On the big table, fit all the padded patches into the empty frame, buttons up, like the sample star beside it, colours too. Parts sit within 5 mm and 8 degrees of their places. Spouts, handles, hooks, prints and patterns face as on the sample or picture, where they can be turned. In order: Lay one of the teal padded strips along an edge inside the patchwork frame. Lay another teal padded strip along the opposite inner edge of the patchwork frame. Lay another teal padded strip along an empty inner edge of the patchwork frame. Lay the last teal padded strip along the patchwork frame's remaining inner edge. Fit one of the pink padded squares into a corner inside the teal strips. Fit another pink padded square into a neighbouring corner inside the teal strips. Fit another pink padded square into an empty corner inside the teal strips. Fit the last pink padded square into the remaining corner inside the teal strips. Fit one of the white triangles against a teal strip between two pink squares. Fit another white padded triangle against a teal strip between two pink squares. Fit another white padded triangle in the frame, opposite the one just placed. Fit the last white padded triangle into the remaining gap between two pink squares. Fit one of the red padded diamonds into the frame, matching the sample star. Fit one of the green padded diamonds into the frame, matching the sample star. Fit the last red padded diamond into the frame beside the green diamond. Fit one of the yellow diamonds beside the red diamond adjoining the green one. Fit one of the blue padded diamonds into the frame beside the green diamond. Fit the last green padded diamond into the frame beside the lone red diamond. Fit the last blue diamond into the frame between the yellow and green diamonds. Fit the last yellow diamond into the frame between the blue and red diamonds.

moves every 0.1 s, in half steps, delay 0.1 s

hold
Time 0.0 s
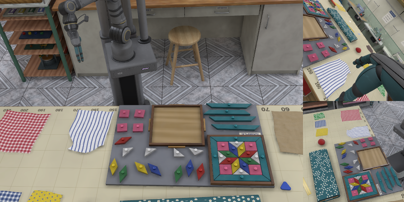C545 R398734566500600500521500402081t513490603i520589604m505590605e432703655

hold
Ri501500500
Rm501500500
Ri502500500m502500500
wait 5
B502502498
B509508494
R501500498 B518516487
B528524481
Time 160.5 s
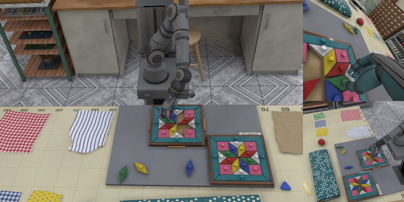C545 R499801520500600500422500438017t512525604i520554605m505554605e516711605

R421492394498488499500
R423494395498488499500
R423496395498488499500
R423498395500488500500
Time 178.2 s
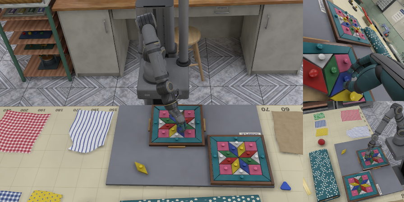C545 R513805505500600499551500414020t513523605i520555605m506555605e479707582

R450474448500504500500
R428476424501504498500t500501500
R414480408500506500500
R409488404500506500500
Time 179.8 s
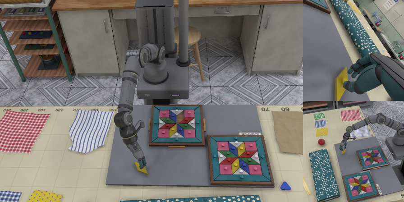C545 R467805456500600500542500409018t513524604i520555606m505555606e466734552

R498502499500500500500
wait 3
R501508503
R501514503
R501522503
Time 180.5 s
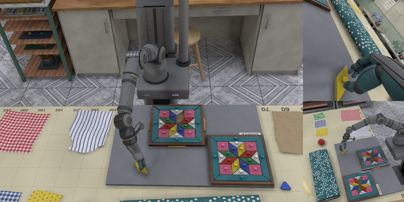C545 R466806455500600500542500409018t513524604i520555606m505555606e465736551

R500520500
R500514500
hold
R500502500
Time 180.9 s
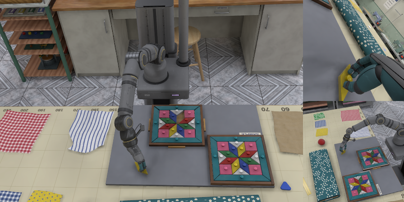C545 R466809455500600500542500409018t513524604i520555606m505555606e465737551

Rt500503500i500496500m500496500
Rt500505500i500494500m500494500
Ri500494500
Rt500505500i500493500m500494500
Rt499500500i500493500m500494500
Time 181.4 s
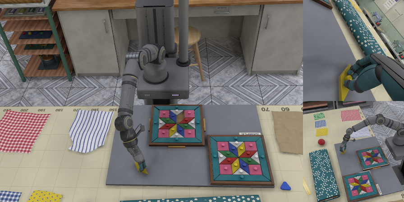C545 R466810455500600500542500409011t513527605i520550606m505550606e465737551

Rt500502499i500498499m500499499
R499498502t500505498i500498498m500499498
R497484501
R499468502500502500500
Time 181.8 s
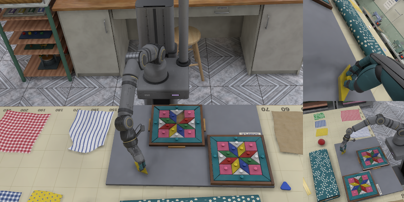C545 R466809455500600500542500409009t513527605i520548606m505548605e465737551

R507454512500510500500t500504499
R522450529500522500500
R539456557500532500500
R553466582500540500500
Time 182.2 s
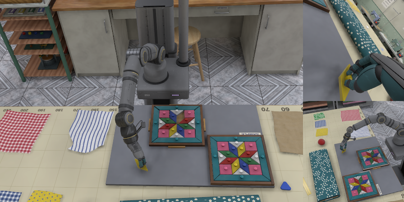C545 R468804457500600500538500407008t513528604i521549605m505549605e467731554

R565478599500544500500
R569486605500544500500
R569492605502544501500
R567496604502542501500
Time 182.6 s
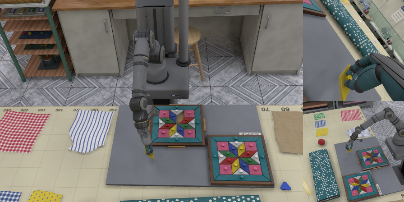C545 R478799472500600499514499401008t513528604i521548605m505549605e477715566

R565496599503542499500
R564498596501540498500
R563500594503540499500e561478579
R563502594502540501500t501504500e542482577
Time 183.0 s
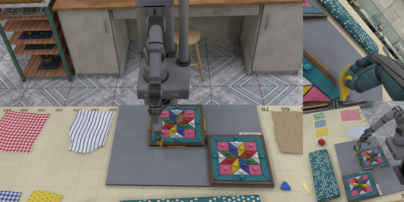C545 R489798489500600500490500401008t513528604i521548605m505549605e491708580

R562502595502542501500e521484571
R565502599501544503500e500486563
R566504602501546503500
R566504602499546502500
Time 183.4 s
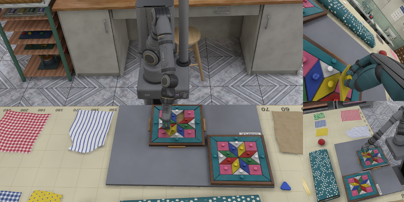C545 R500799505501600500467501406008t513528605i521549605m505549605e496705593

R564506596499546502500
R558508586499544502500
R546514570501538503500
R529526545502528501500
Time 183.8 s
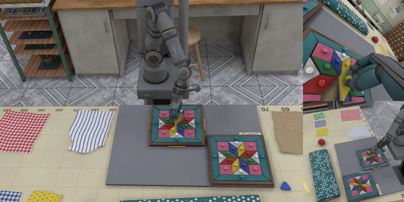C545 R511800522501600500444500417008t513528605i521549605m505549605e493703598

R514528525502516501500
R505522509
hold
R498502499
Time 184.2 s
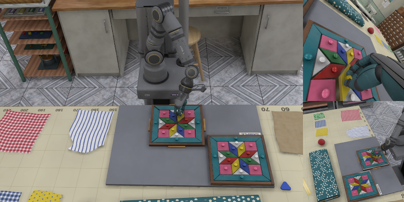C545 R515804528500600500434500425008t513529605i521549605m505549605e499705598

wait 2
R500500500500504500500
R499504502500508500500
R499510502
R497516501500506500500
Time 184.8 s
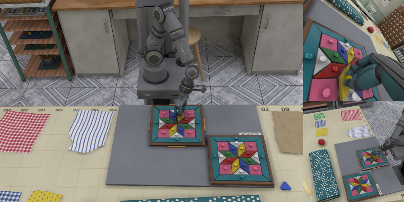C545 R515805528500600500432500426008t513529605i521549605m505549605e500705598

R497520501
R496518503501504498500
R496512503500504500500
hold
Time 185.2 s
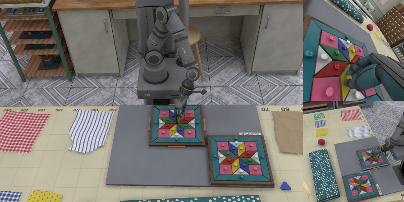C545 R515808528500600500430500428008t513529605i521549605m505549605e504706598

hold
hold
R500502500t500503499m500499500
Rt500501500i500499500
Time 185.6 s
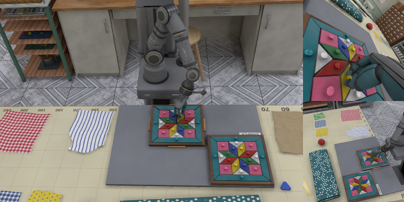C545 R515808529500600500429500429008t513529605i521549605m505549605e505706598

Rt500499500i500501500m500501500
R498500499t500498500i500501500
R498498499t500497500i500502500m500502500
R498494499t500497500i500503500m500503500
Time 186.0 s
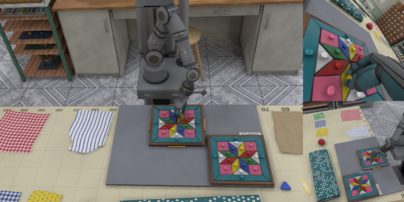C545 R515808529500600500429500429010t513528605i521550606m505550605e505706598

R498480499t500495500i500504500m500505500
R496462498t500497500m500503500
R494444499i499502500m500502500
R489434499i499502500m500501500
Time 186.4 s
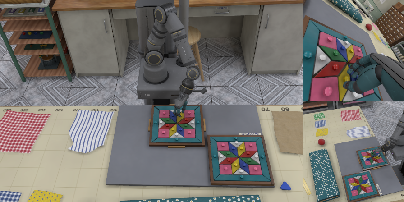C545 R515804529500600500429500429018t513524605i521554606m505554605e502705598

R482432500t500494500i499507500m500507500
R473434500t500489500i500512500m500512500
R463440502t500484500i500516500m500516500
R456446503500500500500t500482500i500518500m500518500e397506496
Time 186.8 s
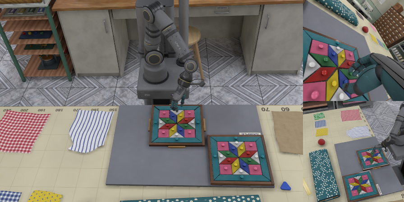C545 R512793529500600500429500429032t513517605i520562606m505562605e488703599

R452456503t500481500i500519500m500519500
R452462503t500481499i500518499m500519500
R452470503t500486498i500513499m500514500
R454476502
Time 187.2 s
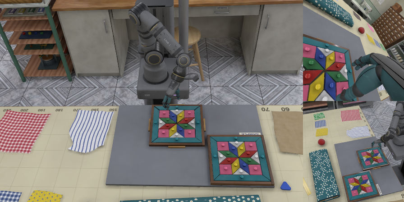C545 R505786530500600500430500429078t513495605i520585605m505585606e471704598

R461484503
R470488503
R481494502
hold
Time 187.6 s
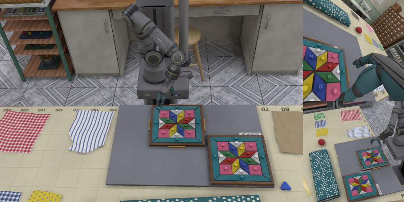C545 R498783530500600500430500429081t513490603i520588605m505590606e462707600

hold
hold
hold
hold
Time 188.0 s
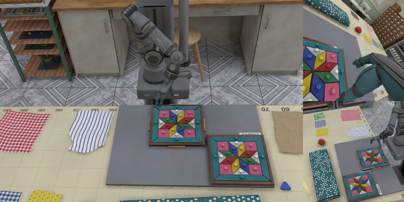C545 R498783530500600500429500429081t513490603i520588605m505590606e461707601

hold
hold
hold
hold
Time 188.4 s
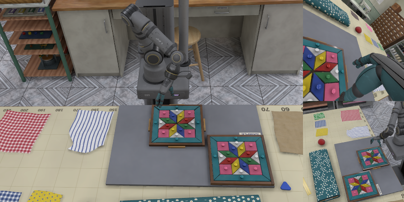C545 R498783530500600500429500429081t513490603i520588605m505590606e461707601

done
